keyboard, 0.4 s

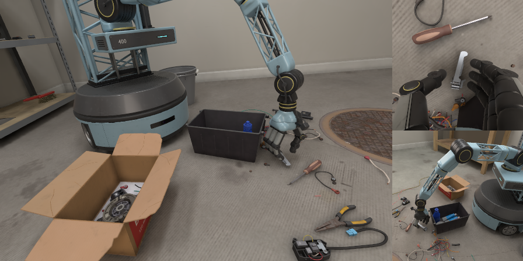R 320 479 703, 3 100 -7, -97 1 -24, 50, tips 0 -37 176, 30 36 178, 0 36 178, -30 36 178. Camera 532, -4 45 89, 100 9 0

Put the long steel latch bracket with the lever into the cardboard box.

> a4 f8 w5 e6 x3 index 0 -1 0 middle 0 -1 0 ring 0 -1 0
